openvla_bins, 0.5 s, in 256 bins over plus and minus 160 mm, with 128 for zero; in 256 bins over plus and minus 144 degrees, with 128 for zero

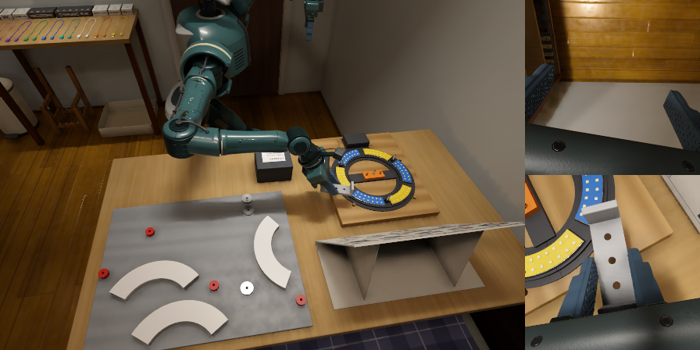R 216 34 893, 59 59 54, -16 75 -65, 31. L 185 -587 1202, -1 65 76, 6 -76 65, 110. Base. Camera 792, 1 -65 -76

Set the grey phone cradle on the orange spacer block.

219 84 167 128 119 118 0 128 128 128 128 128 128 255 128 128 128
